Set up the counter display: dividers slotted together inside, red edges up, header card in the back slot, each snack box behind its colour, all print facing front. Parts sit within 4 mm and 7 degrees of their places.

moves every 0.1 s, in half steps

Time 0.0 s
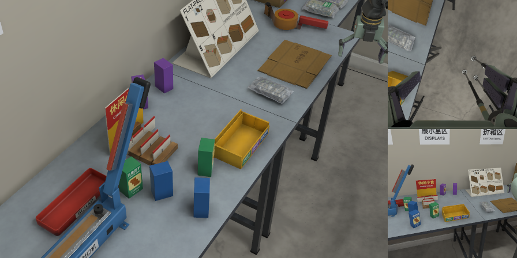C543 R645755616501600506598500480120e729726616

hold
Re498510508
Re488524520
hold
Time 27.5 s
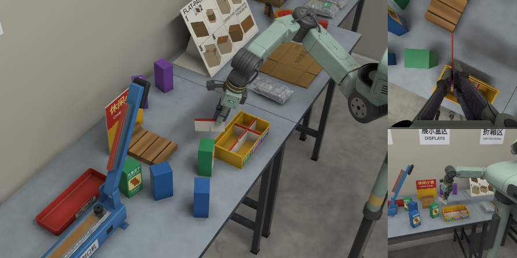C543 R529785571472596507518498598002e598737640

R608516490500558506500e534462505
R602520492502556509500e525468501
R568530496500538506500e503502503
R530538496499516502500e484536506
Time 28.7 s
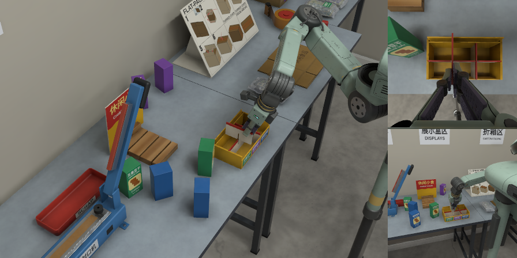C543 R550796569471594519554500584002e600737642

R502538501
R500542500
R500540500
R500538500
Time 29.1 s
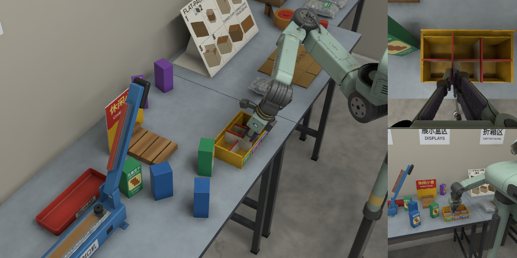C543 R550805569471594519554500584002e598741642

R501526498
R501516498
hold
R499502502
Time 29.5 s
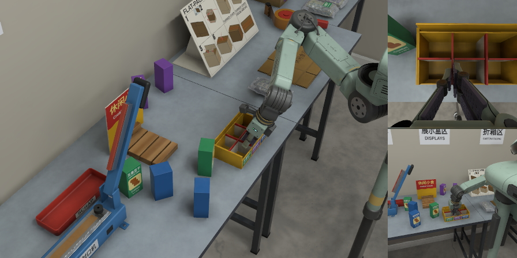C543 R550809569471594519554500584002e597742642

R499502502
hold
R499502502500500500510
R499502502500500500509
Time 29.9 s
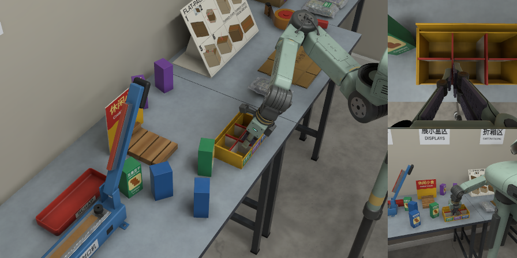C543 R550809569471594519554500584002e598743642

hold
hold
hold
hold
R500486500
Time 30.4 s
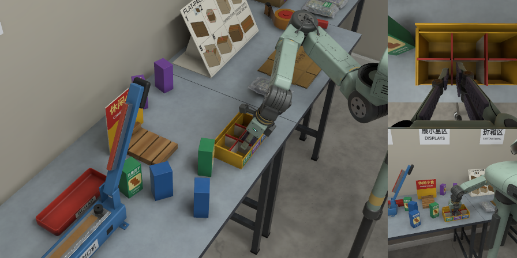C543 R550809569471594519554500584015e598743642

R500466500
R496442501501498498500
R489426503501492498500
R466426511499478496500
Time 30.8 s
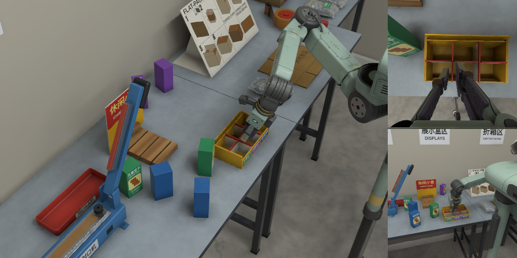C543 R549800569471594518553500585015e600738642

R442434522498462491505e512508509
R422442526498452491500e502522509
R415448529498446493500
R415448531497444495500
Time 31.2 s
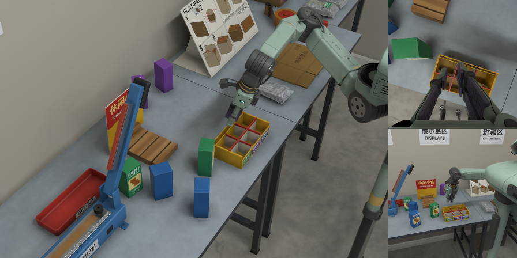C543 R534785575473596507521499598020e601741643

R412448532497442495500
R413448530496442499500
R414448528496442501500
R420452528497446503500
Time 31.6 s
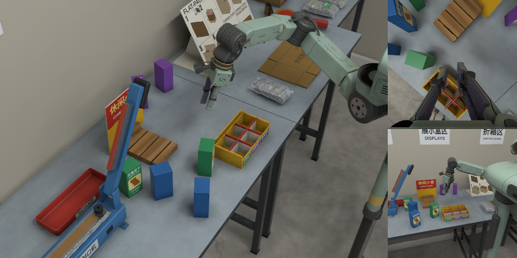C543 R515773581476597492478502598020e595743641

R424454527496450505500
R443466520499464504500
R464478511499476504500
R482490504
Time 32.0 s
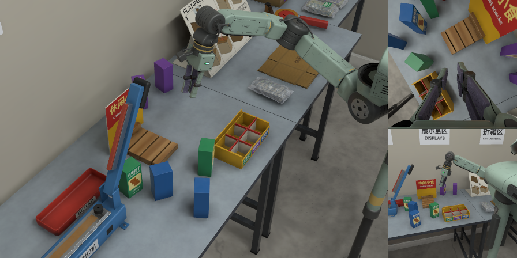C543 R502765586478596483451504587020e589743635

hold
hold
hold
hold
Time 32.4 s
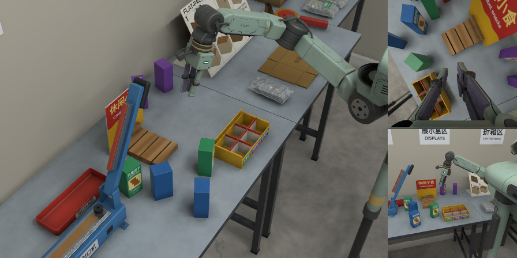C543 R501765586477596483450503587020e588743635

hold
B506505500
B516514500
B528524500
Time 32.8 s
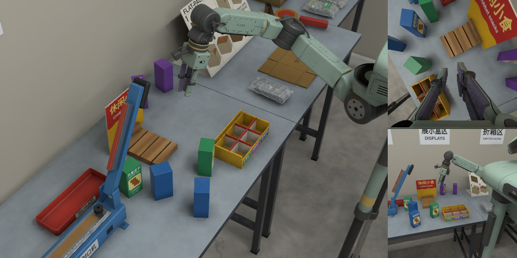C543 R496765585476596483450503587020e585743635

B536530500
B539533500
B538532500
B532526500
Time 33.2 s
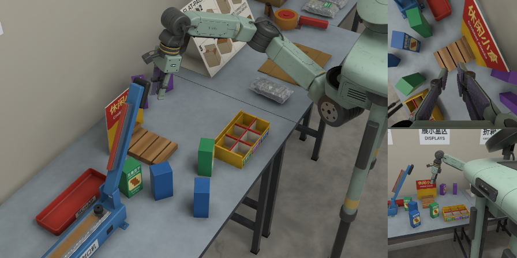C543 R474765582477596483450503587020e564743632

B524519500
B511509500
hold
hold
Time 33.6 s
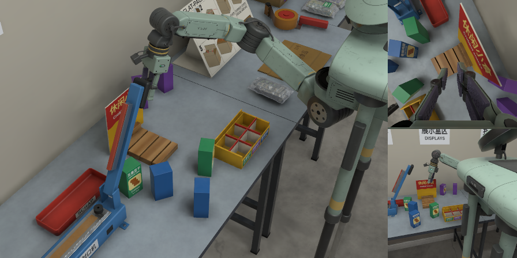C543 R469765582477596483450503587020e555743631

hold
hold
hold
hold
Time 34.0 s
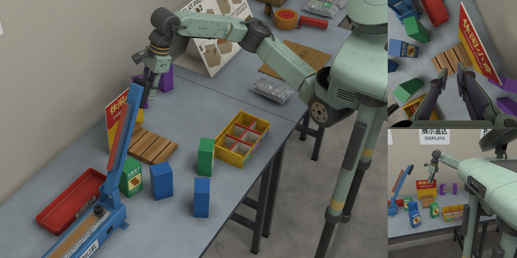C543 R469765582477596483450503587020e556743631

R491494504500494500500
R479488507499486502500
R463478513497476503500
R450470517496470505500
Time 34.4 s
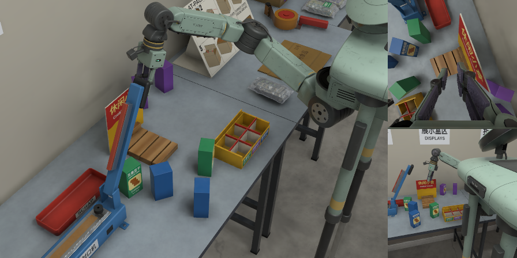C543 R463761584478595479439504579020e553742629

R443466520496466507500
R443466520496464507500
R443468520497464510500
R448476517497468510500
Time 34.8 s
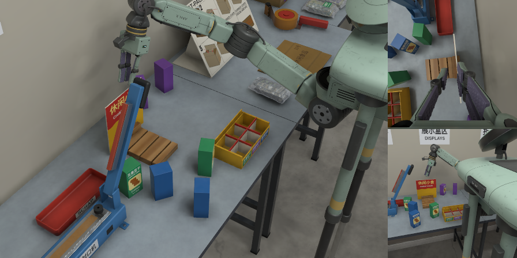C543 R451754588480593470420502560020e544739618

R466502511498480506500
R484526504501492504500
R495524503
hold
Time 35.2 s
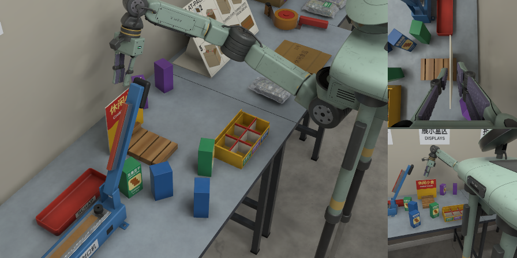C543 R448758589480593468416500555020e541740614

R500500500500500500500
hold
hold
R505514495501500502500
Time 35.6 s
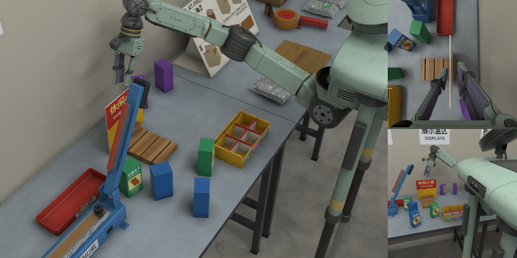C543 R448758589479593469416500555020e541740614

R510528492503498505500
R507540498503498505500
R502544501
R498542499
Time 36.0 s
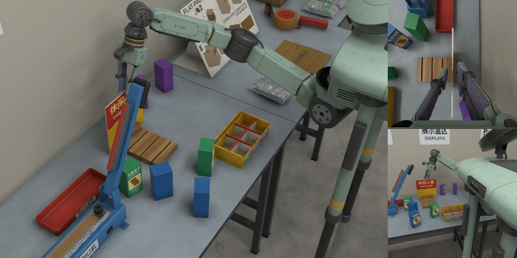C543 R449767588477593470416497554020e544746620

R498536499
R500526500
R500518500
R500508500
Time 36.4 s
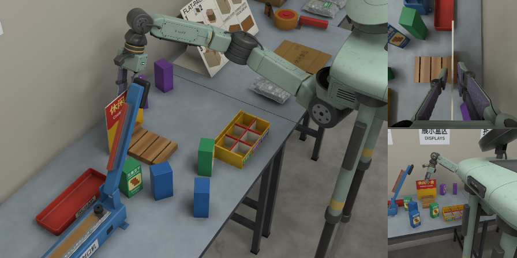C543 R449772588477593470416497554020e545749622

hold
hold
R500500500500500500480
hold
hold
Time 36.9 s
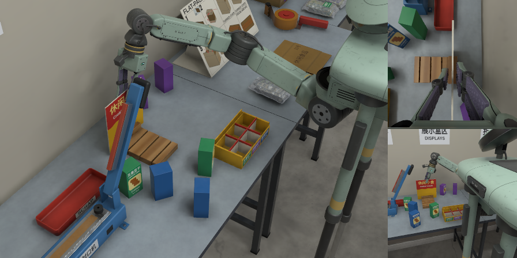C543 R449772588477593470416497554013e545749622

hold
hold
hold
hold
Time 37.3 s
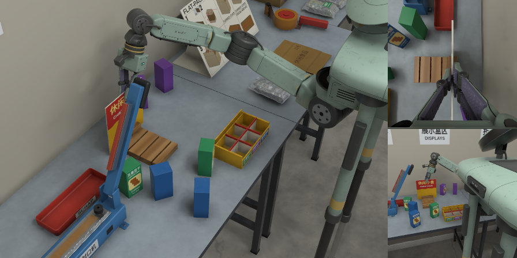C543 R449772588477593470416497554002e545749622

hold
hold
hold
R500484500
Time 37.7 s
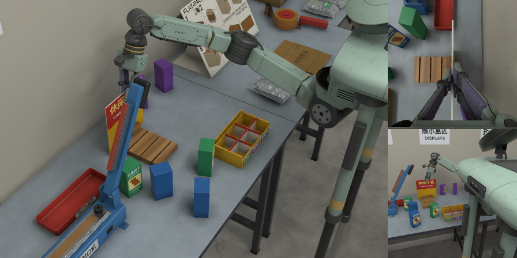C543 R449772588477593470416497554002e545749622

R500466500
R502440499
R507422498
R519422499
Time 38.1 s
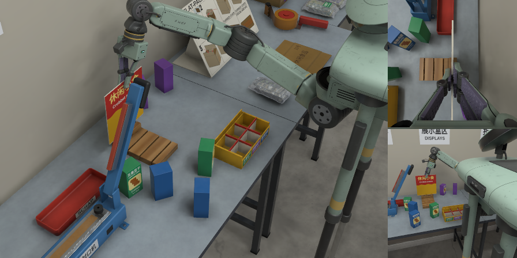C543 R450758588477593470416497554002e544742619

R537436500
R566464501
R591484502
R603496501499500498500e562524569
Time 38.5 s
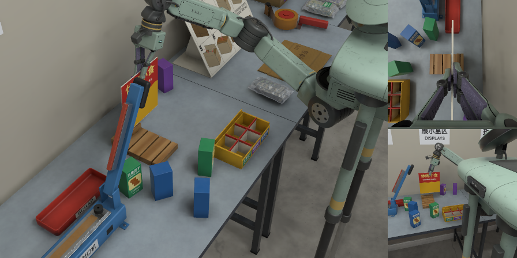C543 R463751588476593470416496554002e553739627

R605498502e570512563
R605500502e582494558
R608500500497500497500e579496551
R608498500
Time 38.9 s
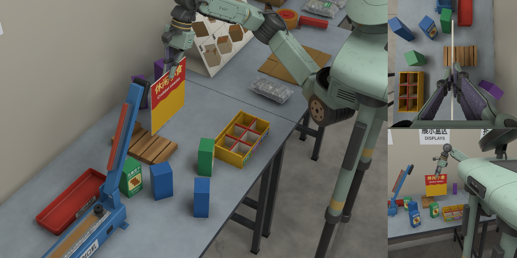C543 R488750588477592470417497555002e570741640

R607500502
R607500502499498496500
R610498501e590490529
R608498500e597484524
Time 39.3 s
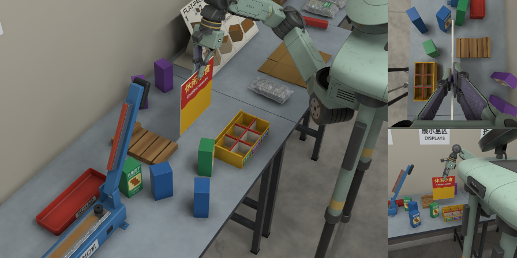C543 R511750589478593470416498555002e587742648

R610498501499500498500
R608498500497500497500
R601500501
R572514501
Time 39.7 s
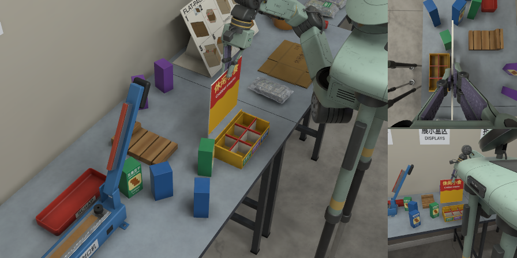C543 R532750589478592469417498555002e606744652

R541526501
R516522500
hold
R500500500501500498500
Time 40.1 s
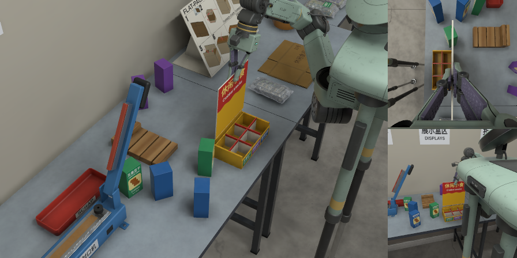C543 R537754589479592468416500555002e610747653

hold
R500502500
R500510500
R501520502498500499500
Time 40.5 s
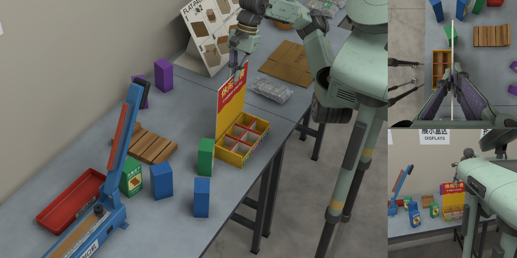C543 R537755589479593469416500555002e610747653

R499520504
R497516503
R497510503
R497508503
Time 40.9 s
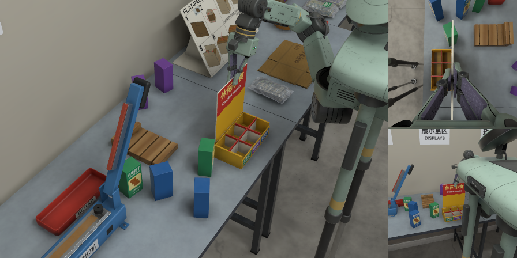C543 R537758589480593468416501555002e611750654

R498512501
R498518499
R500530500
R500542500
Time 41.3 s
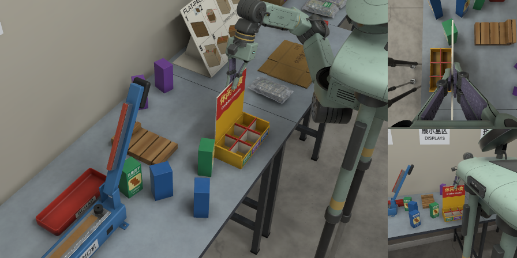C543 R536762589480593468416501555002e611753654

R500548500
R500548500
R500536500
R502522501
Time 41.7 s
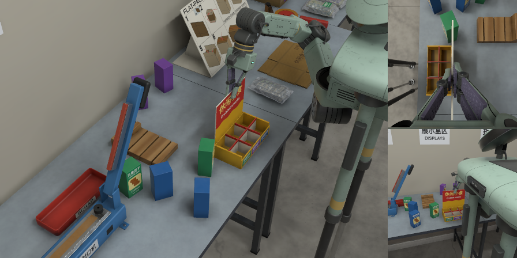C543 R536773589480592468416501555002e613760655

R502510501
hold
hold
R500502500500500500510
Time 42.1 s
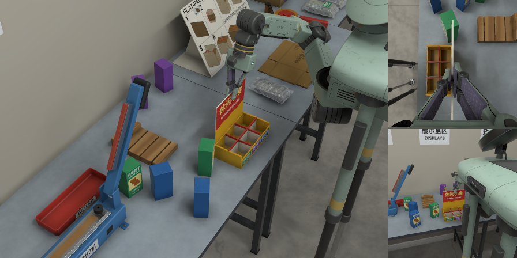C543 R536773589480593468416500555002e613760655

R500502500500500500509
hold
hold
hold
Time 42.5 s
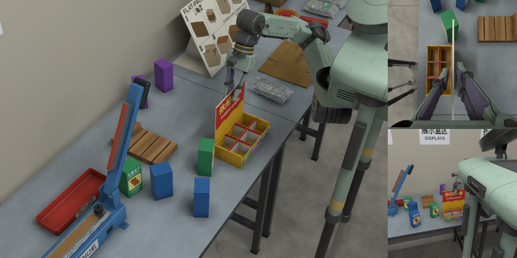C543 R536773589480593468416500555015e614760655

hold
R500492500
R500478500
R500460500
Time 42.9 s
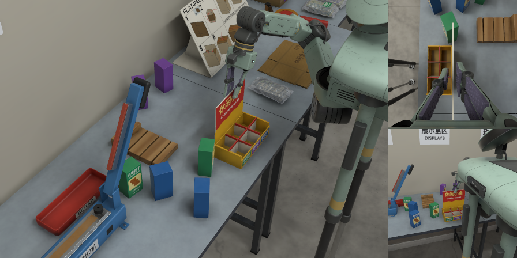C543 R537770589480593468416500555015e613759655

R500444500
R500432500
R500432500
R500458500
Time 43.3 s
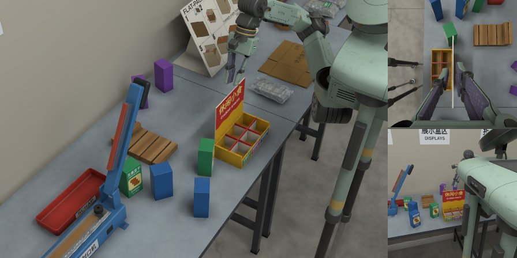C543 R536756589479593468416500555015e611750653

hold
hold
hold
hold
hold
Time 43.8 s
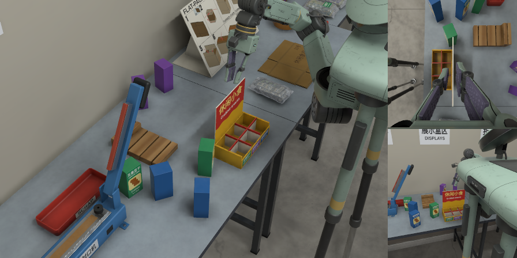C543 R537756590480593468416500555015e610749653

B496500500
B486500500
B472500500
R503496497 B458500500
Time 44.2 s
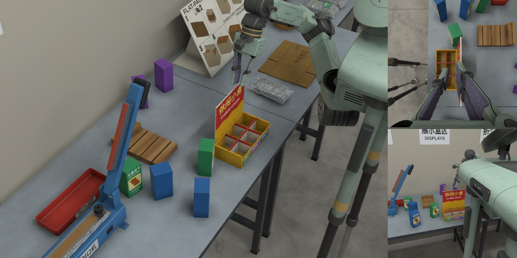C543 R543756585480593468416501555015e615749650

B449500500
B443501501
B440501501
B444500500
